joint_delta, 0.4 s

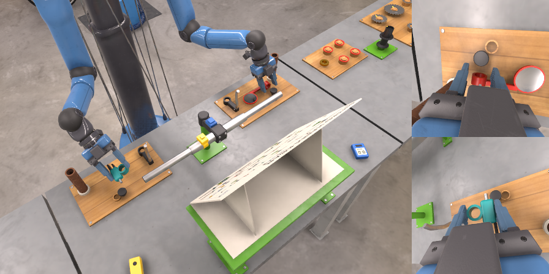R joints 25 -1 111 28 -75 -14, 537 -319 90, 67 19 -72, -5 -95 -29, 58. L joints 20 8 99 -4 -89 -28, 522 387 36, 28 16 -95, -10 -97 -20, 48. Torso joints 759. Base. Camera 1190 -371 973, -52 33 -79, 60 80 -6

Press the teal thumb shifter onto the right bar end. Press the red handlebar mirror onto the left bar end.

R500500501500500500490 L500501498500500500454 B500500500
